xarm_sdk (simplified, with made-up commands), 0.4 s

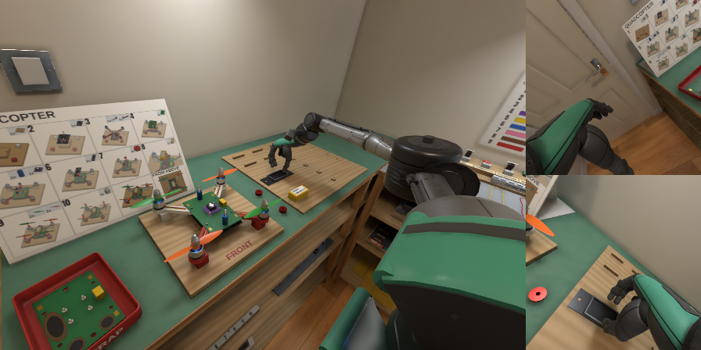R 546 -633 918, 0 1 -100, 100 -2 0, 33, tips 15 23 124, 24 71 126, 6 71 125, -10 40 66, -22 39 60. L 432 286 1086, 1 0 -100, -100 1 -1, 96, tips 15 12 123, 21 -106 124, 4 -106 125, -13 -107 122, -28 -104 102. Base. Head -46 26. Camera 127 -66 1303, 56 -64 -52, -71 -70 10
right.set_servo_cartesian([546.4, -632.9, 917.9, 180.0, -0.3, 88.8])
right.set_gripper_position(290)
right.move_thumb(14.5, 23.1, 124.5)
right.move_index(24.0, 70.5, 125.9)
right.move_middle(5.8, 71.2, 125.4)
right.move_ring(-10.2, 40.0, 66.1)
right.move_little(-21.5, 38.9, 59.5)
left.set_servo_cartesian([431.9, 286.2, 1085.7, -179.4, 0.2, -90.4])
left.set_gripper_position(850)
left.move_thumb(15.1, 12.0, 123.1)
left.move_index(21.1, -105.7, 124.2)
left.move_middle(4.0, -106.2, 125.3)
left.move_ring(-12.5, -106.9, 121.5)
left.move_little(-28.1, -104.4, 102.2)
base.move(0.0, 0.0, 0.0)
head.move(-45.7, 26.1)

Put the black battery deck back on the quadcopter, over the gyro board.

right.set_servo_cartesian([545.6, -635.4, 896.5, 180.7, -0.3, 88.8])
right.set_gripper_position(526)
right.move_thumb(14.5, 9.4, 124.5)
right.move_index(24.0, 84.6, 125.9)
right.move_middle(6.2, 84.2, 125.4)
right.move_ring(-10.2, 40.2, 65.6)
right.move_little(-20.6, 39.0, 59.2)
left.set_servo_cartesian([431.8, 286.3, 1085.7, -179.4, 0.2, -90.4])
base.move(-0.1, 0.0, 0.0)
head.move(-45.6, 26.1)
